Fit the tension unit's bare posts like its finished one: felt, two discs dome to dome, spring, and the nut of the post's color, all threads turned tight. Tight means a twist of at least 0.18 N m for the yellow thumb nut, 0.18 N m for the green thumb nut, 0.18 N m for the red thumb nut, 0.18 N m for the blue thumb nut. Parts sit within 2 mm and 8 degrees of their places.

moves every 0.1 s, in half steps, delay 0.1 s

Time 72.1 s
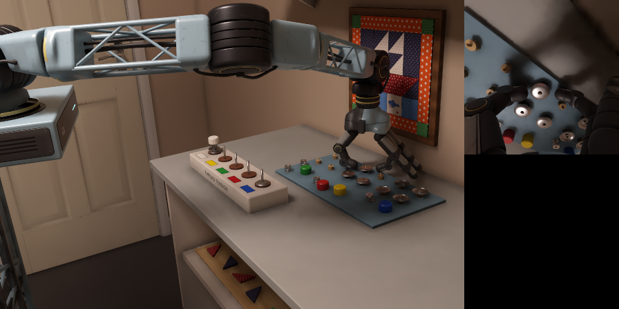C520 R580631557500600500588500453046t500464658i530623659m500534660r470625657e501529479

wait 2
Rt500502500i500502498m500496500
Rt500504500m500495500
Rm500495500
Rt500503500m500495500
Rt500505500m500495500
Rt500505500m500495500
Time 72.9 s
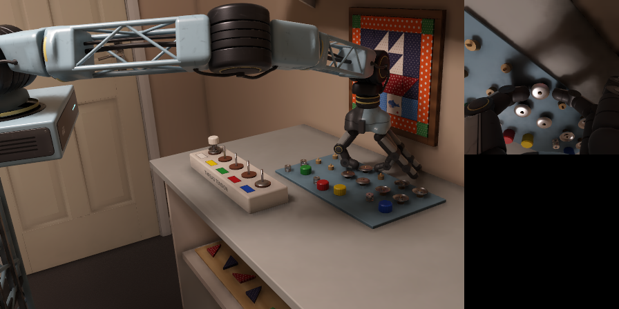C520 R580631557500600500588500453037t500467658i530622659m500528660r470625657e501529479

Rt500505500m500495500
Rt500504500m500495500
Rt500499500m500499500
Rt500500499i500502498m500497499
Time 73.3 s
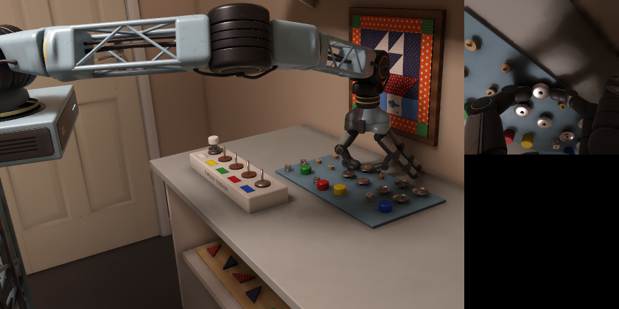C520 R580630557500600500588500453029t500471659i530622659m500524661r470625657e501529479

Rt500501498i500499501m500495497r500496503
Ri500497503r500494505
R500498500t500504499i500496503m500495498r500494505
R500496500i500496503m500497500r500492506
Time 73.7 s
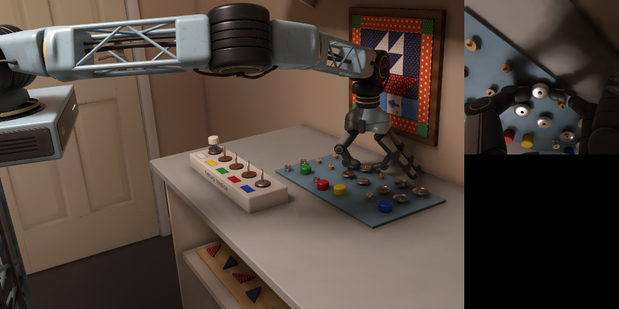C520 R580630557500600500588500453026t500471657i530620662m500521658r470620661e501529479

R500494500i500497502r500492506
R500490500t500503500i500495504m500497500
R499474498t500503499i500495504m500496499r500495504
R497454499i500495503r500496502
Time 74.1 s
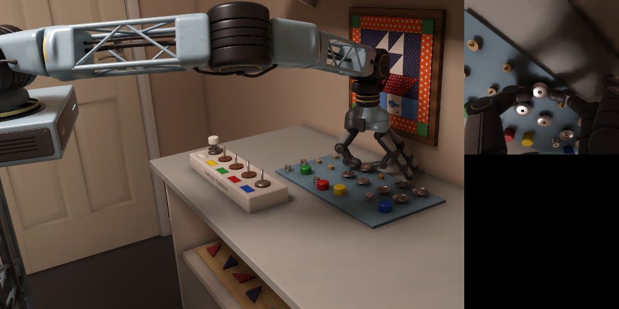C520 R580629557500600500588500453023t500473658i530615665m500520660r470612667e501527478

R477440495500494500500t500504499i500499500m500495499e492462471
R442434493500486500500e485450446
R412436487500476500500i500497502r500499501e479442429
R390440482501464502500e474442422
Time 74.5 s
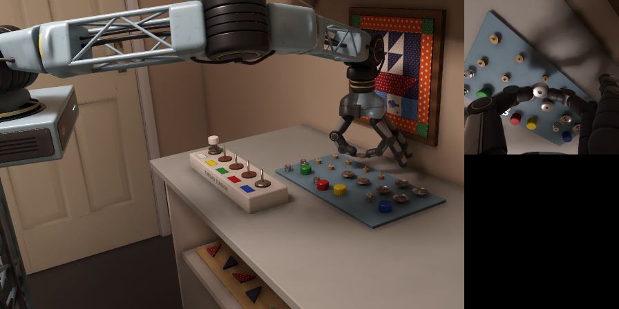C520 R572616556501600500591499459023t500474658i530612667m500520660r470609669e498516468

R376454481499456503500e469448420
R372462480499448503500e467454425
R369470479499444503500e467462431
R367478479499442504500e468472435
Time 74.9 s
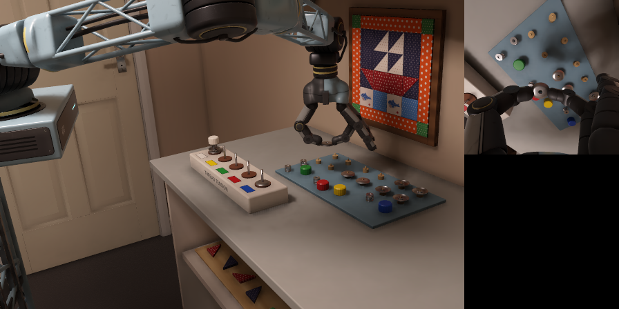C520 R547607552502600500600498492023t500474658i530608670m500520661r470608670e492506452

R367486479499444504500e468474441
R367496479499446504500e470482447
R376500481501452502500e473488454
R392504483501462502500e478492463
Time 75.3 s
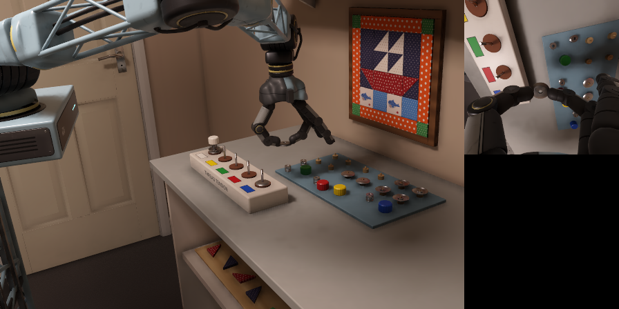C520 R519605547501600500595499531023t500474658i530608670m500520661r470608670e485501441

R415514488499474504500e487500477
R440522492499484504500e495508487
R464524496e500512494
R482522496501496502500e501512497
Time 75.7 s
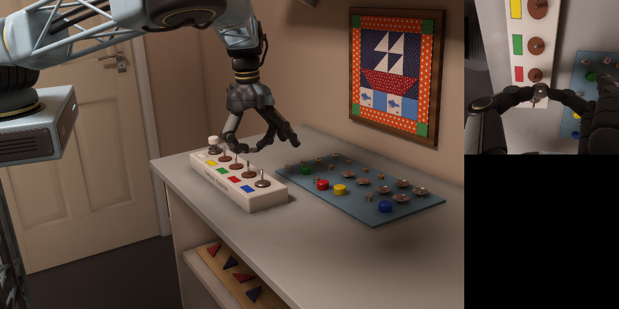C520 R503608545501600500588499547023t500474658i530608670m500520661r470608670e483501437

R491518499e503512501
R498510501e503508501
R500504500e502506499
hold
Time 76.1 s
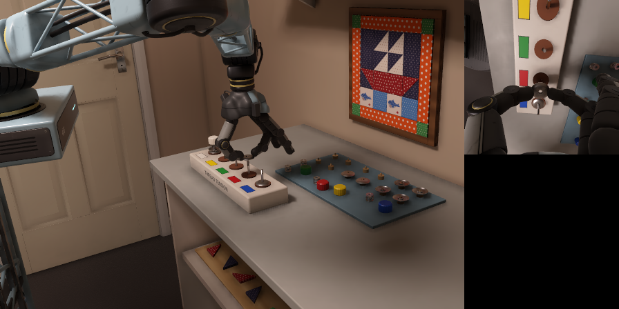C520 R501611545500600500588500548023t500474658i530608670m500520661r470608670e484503437

hold
Rm500494497
R500500500
hold
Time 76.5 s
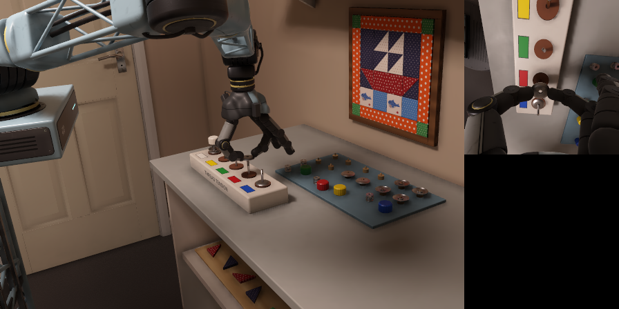C520 R501611545500600500588500548023t500474658i530608670m500520660r470608670e484503437

hold
R500502500
R500506500
R500508500
R500508500
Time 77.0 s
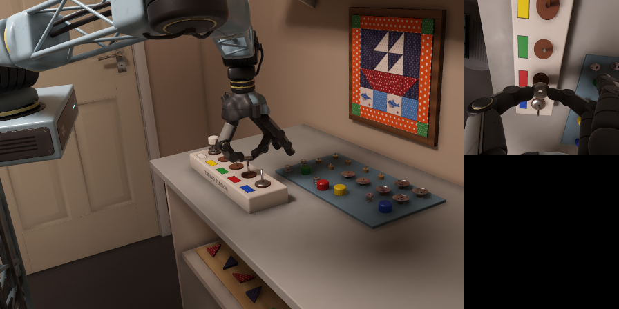C520 R502612545500600500588500548023t500474658i530608670m500520660r470608670e484504437

R500506500
hold
R498502501
R498502501
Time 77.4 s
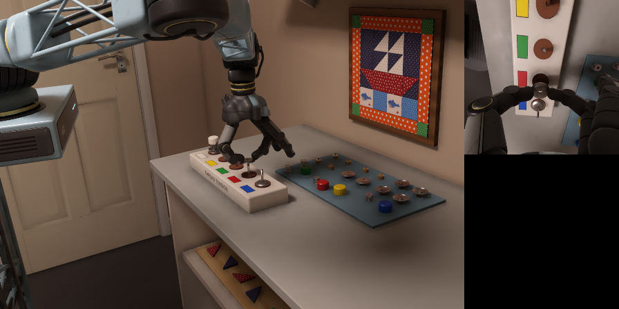C520 R502613545500600500588500548023t500474658i530608670m500520660r470608670e484504437

R500504500
hold
R500502500
R500502500
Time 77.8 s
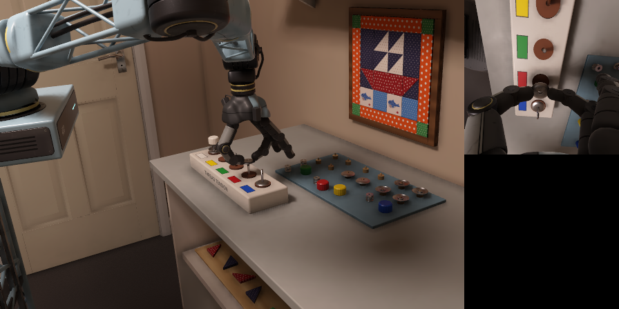C520 R502613545500600500588500548023t500474658i530608670m500520660r470608670e484504437

R500506500
R500508500
R500510500
R500510500
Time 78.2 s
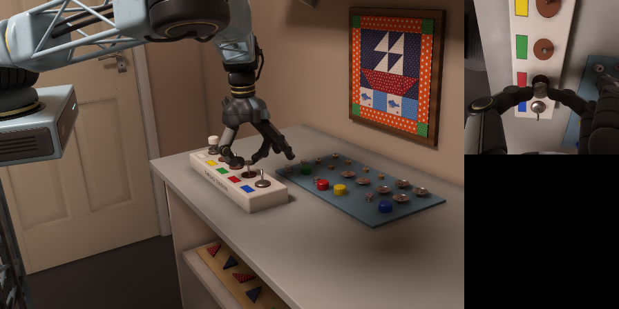C520 R502615545500600500588500548023t500474658i530608670m500520660r470608670e484505438

R500510500
R500510500e503510501
R500510500e503512501
R500510500e502512499
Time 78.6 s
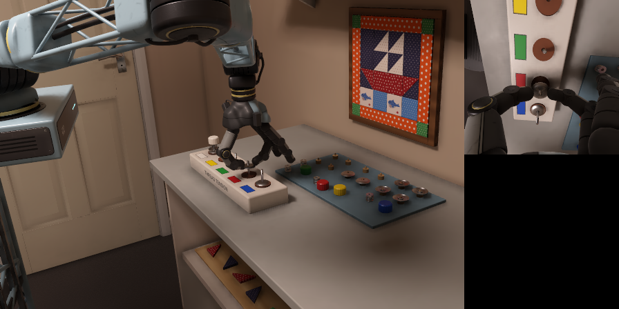C520 R502617545500600500588500548023t500474658i530608670m500520660r470608670e485507438

R500510500
R500510500
R500510500
R500510500
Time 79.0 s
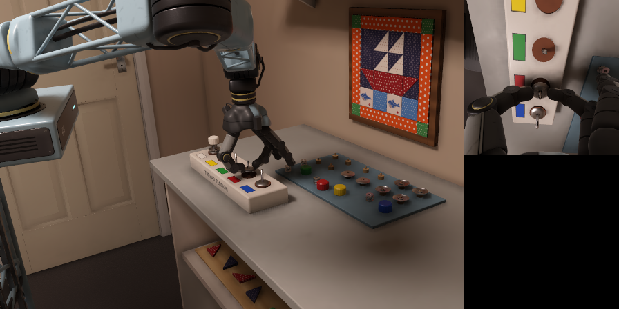C520 R502619545500600500588500548023t500474658i530608670m500520660r470608670e485509438

R500510500
R500512500
hold
R498504501
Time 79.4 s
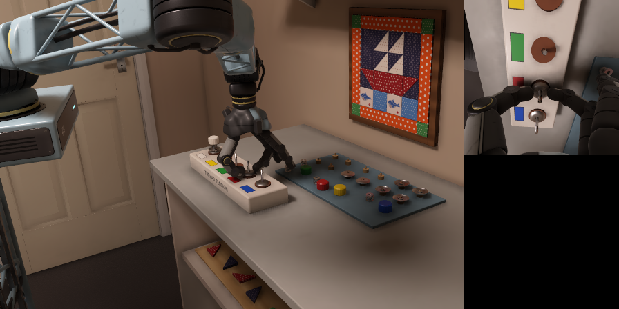C520 R502622545500600500588500548023t500474658i530608670m500520660r470608670e486510438

hold
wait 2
R499498498t500501499m500497498
Rt500501500m500499500
R500498500t500499500m500501500
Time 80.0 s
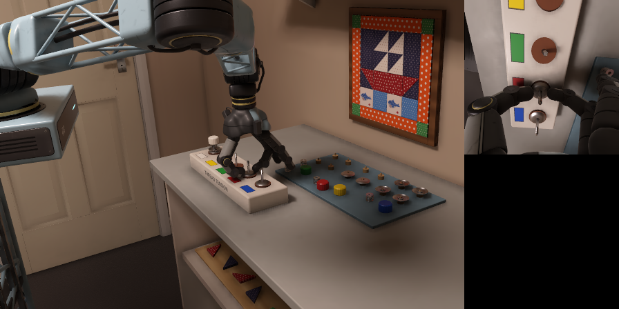C520 R501622545500600500588500548023t500474658i530608670m500520660r470608670e486509438

hold
Rt500498500m500502500
R500498500t500498500m500502500
R500496500t500494500i500501499m500506500r500501499
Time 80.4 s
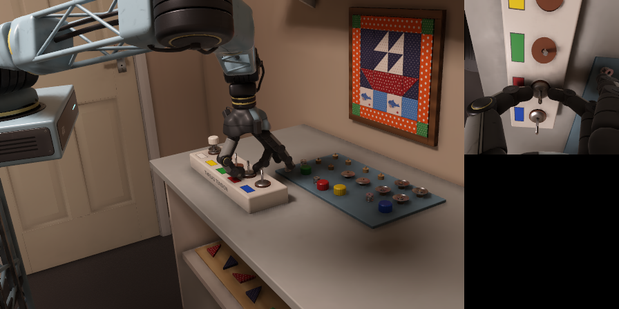C520 R501621545500600500588500548025t500473658i530608670m500521661r470608670e486509438

R500488500t500492500i500509494m500509500r500509494
R500470500t500491501i500512491m500511500r500513491e495484498
R502450499t500494500i500513490r500513490e490472495
R518436502t500498500i500509493r500509493e490468495
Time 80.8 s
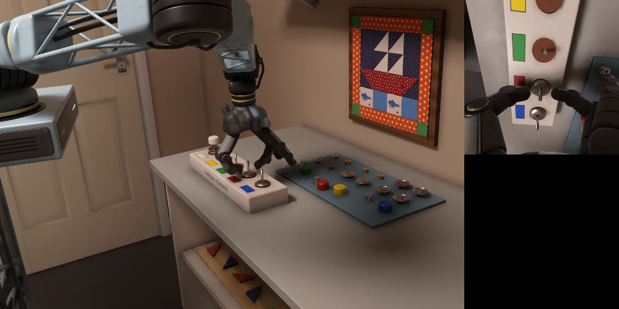C520 R501617545500600500588500548042t500465658i530616664m500531661r470617664e485506438

R539434503500496500500i500506495r500505495e492470503
R577450507498492501500r500503497e504488511
R605472509500488500500i500501499r500502498e513502525
R623492511500482500500i500503497e522518532
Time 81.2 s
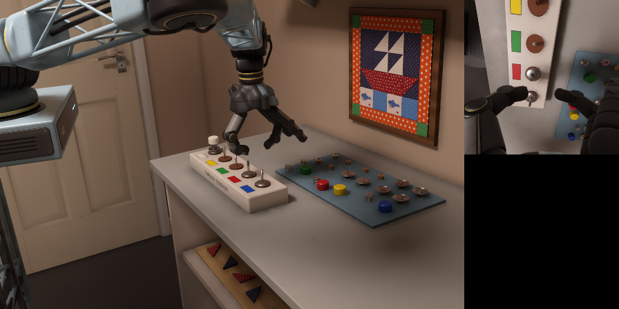C520 R513605546500600500586500551046t500464658i530622660m500534661r470623658e485503440

R627500512500480500500e527528539
R625508511499480498500e528534543
R625518511499480498500e530538549
R619530511499480498500e532546554
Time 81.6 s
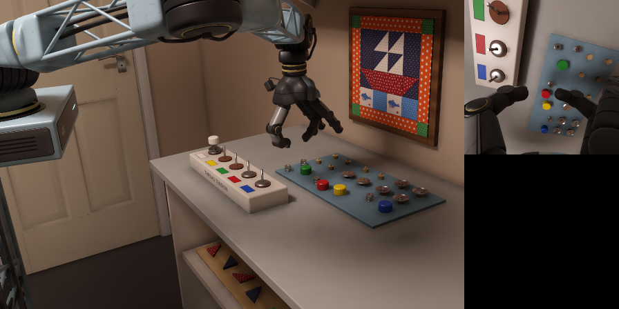C520 R539606548499600500577501563046t500464658i530622659m500534661r470624657e491510449

R610540510499484498500e528544554
R590548508501488496500e522544545
R570546507501492496500e517542536
R546544505
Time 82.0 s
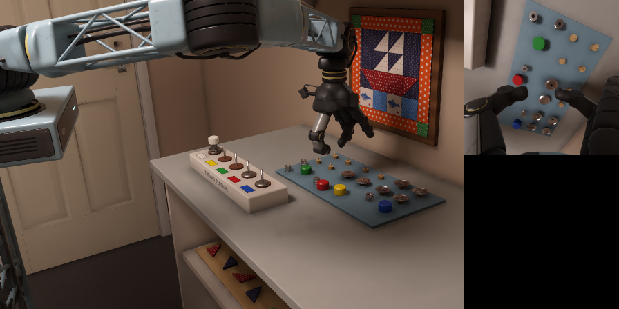C520 R560614550498600500570501571046t500464658i530622659m500534661r470624657e496519459

R530538502499498496500
R515528501
R507518502
R503512501
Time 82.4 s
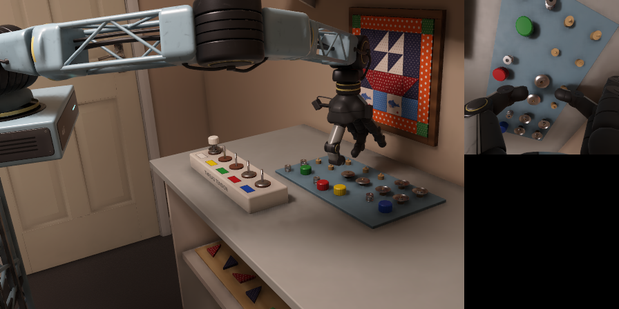C520 R566621550499600500569501572046t500464658i530622659m500534661r470624657e498523463

R502508499
hold
hold
hold
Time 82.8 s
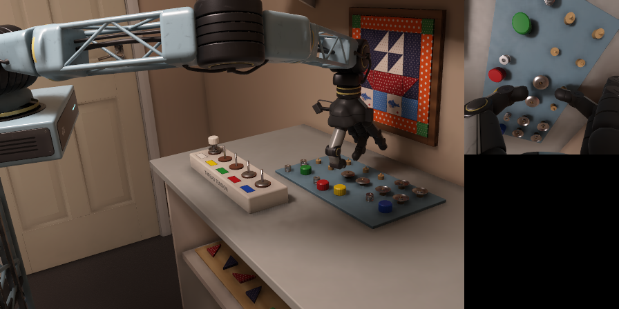C520 R567622550500600500569500572046t500464658i530622659m500534661r470624657e498523463

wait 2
R499516503
R499530503e503526503
R499534503e501526502
R498528501
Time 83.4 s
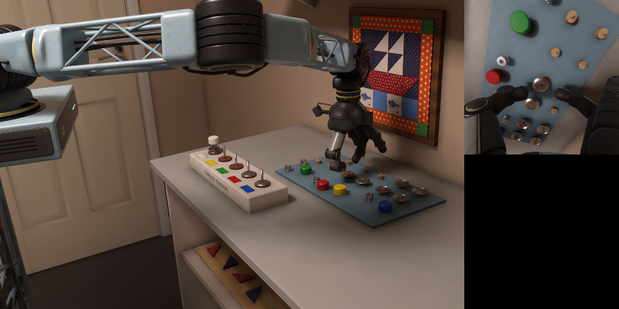C520 R567626551500600500569500572046t500464658i530622659m500534661r470624657e498527463

R498520501
R501508502
R500508500
R500506500
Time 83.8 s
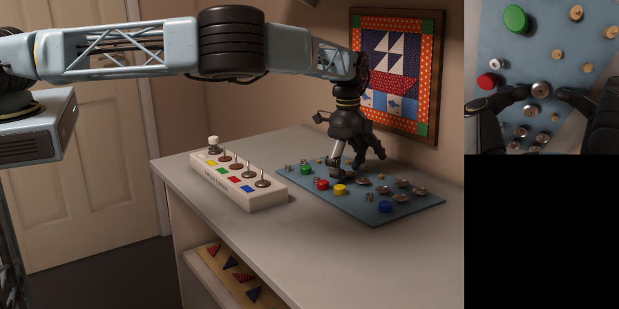C520 R566630551500600500569500572046t500464658i530622659m500534661r470624657e498528464

hold
hold
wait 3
Rt500502500i500503498m500498500
Rt500503500m500496500
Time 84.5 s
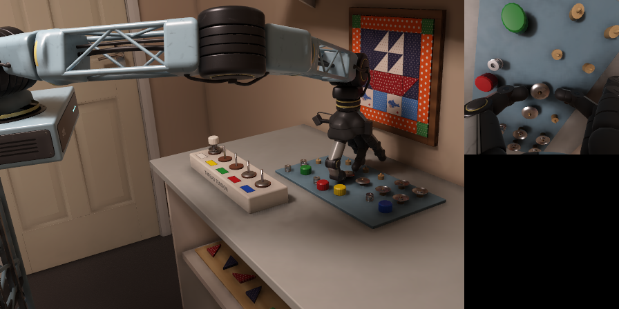C520 R567631551500600500569500572046t500465658i530623659m500534661r470624657e498528464

hold
Rt500504500m500494500
Rt500506500m500494500
Rm500494500
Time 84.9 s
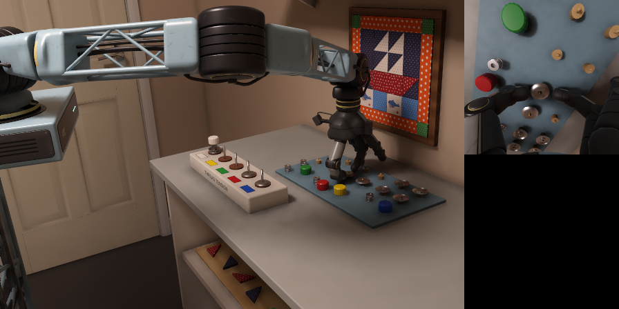C520 R567631551500600500569500572036t500469658i530624657m500528661r470624657e498528464

Rt500504500m500494500
Rt500503500m500494500
Rt500498500m500498500
Rt500500499i500499501m500497498r500499501
Rt500501498i500494505m500495497r500494505
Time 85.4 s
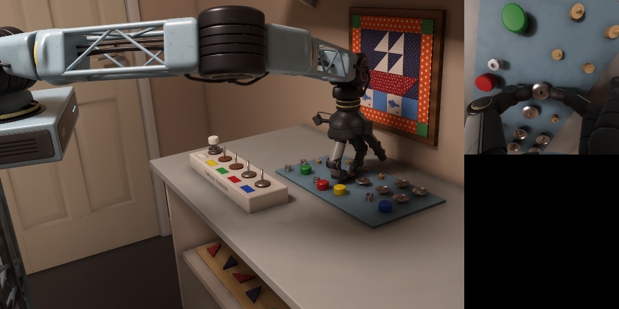C520 R567630551500600500569500572029t500471658i530625657m500523661r470624657e498528464

Rt500502498i500493506r500493506
Rt500504499i500492506m500495499r500492506
R499498498i500492506r500492506
R499494498i500492506r500492506
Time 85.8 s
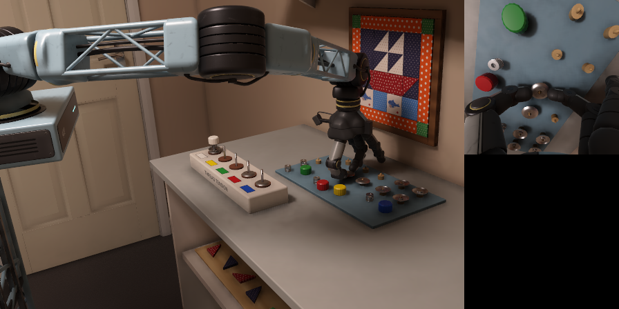C520 R567630551500600500569500572024t500472657i530617663m500520659r470617663e498528464

R500490500t500503499m500497499
R500474500t500504499i500495504m500496499r500495504
R498454501i500496502r500496502
R482436502e492462484
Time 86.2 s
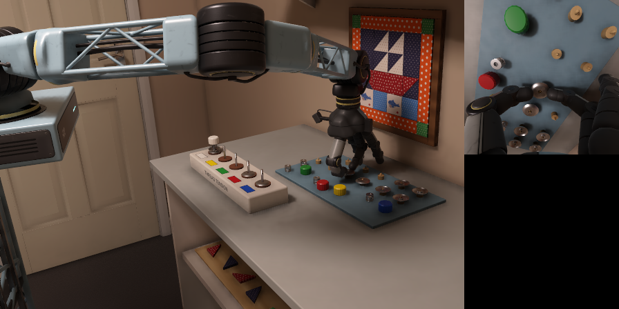C520 R566626551500600500569500572023t500473657i530610668m500520660r470610668e498524463

R451424507500504500500e488456472
R421424511500508500500e483446466
R398432513501510502500e478438461
R385450516501514502500e480448467
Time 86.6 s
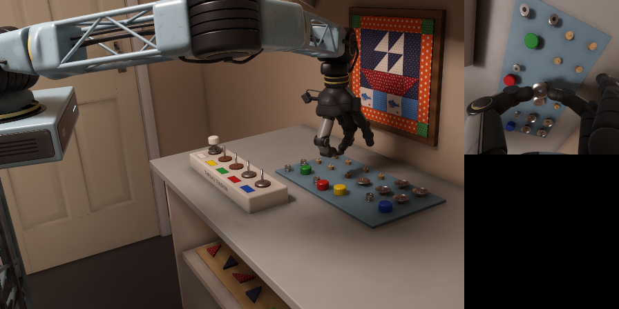C520 R555611552501600500572499570023t500474658i530608669m500520660r470608669e494513456

R376466517501518502500e480458469
R373480518501518502500e483462476
R371490519499518504500e486466484
R371496519499518504500e489470493
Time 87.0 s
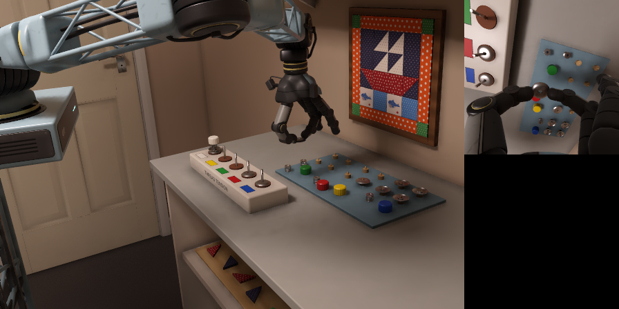C520 R529605556502600500580499561023t500474658i530608669m500520660r470608669e490504451

R373500518501518502500e492476494
R384502514501516502500e495484498
R402508512501512504500e499492503
R426516512499508504500e503498509
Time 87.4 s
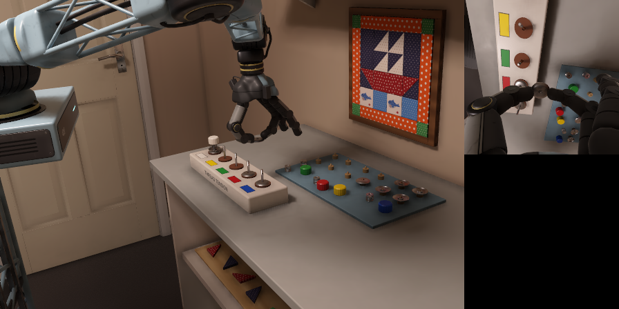C520 R504605559501600500586499550023t500474658i530608669m500520660r470608669e489500450

R448522508e506506511
R468524505501502502500e506512511
R485522501e504512501
R496516501e504510505
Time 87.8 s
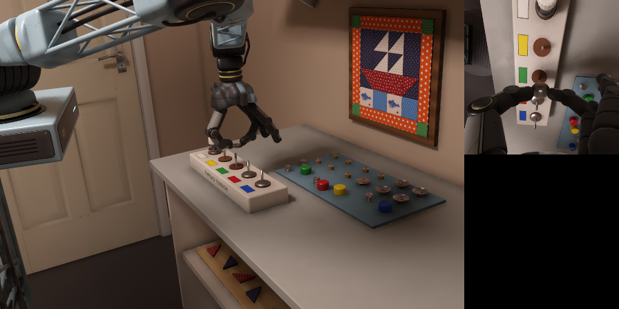C520 R494609561500600500588500548023t500474658i530608669m500520660r470608669e490501452

R498510501e503508501
Re501504502
hold
R500500500
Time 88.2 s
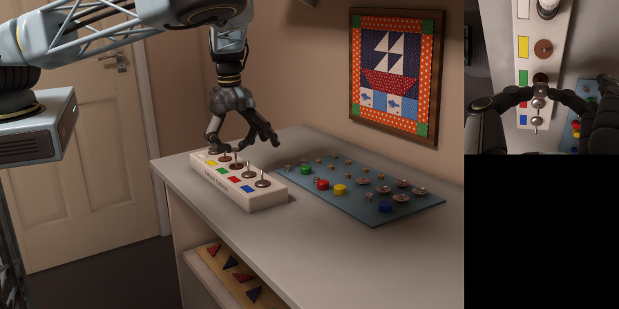C520 R493611561500600500588500548023t500474658i530608669m500520660r470608669e490502452

hold
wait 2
R500502500
R500508500
R500510500
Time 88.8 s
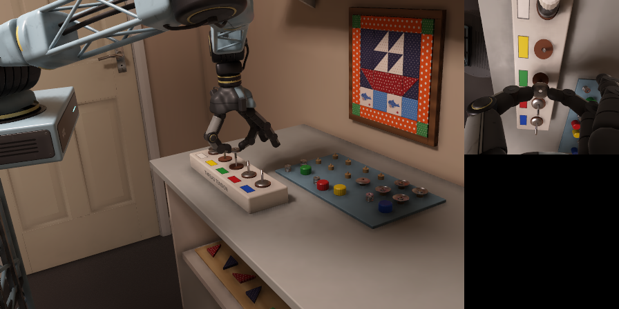C520 R494612561500600500588500548023t500474658i530608669m500520660r470608669e490502452

R500508500
hold
R500502500
R501502502
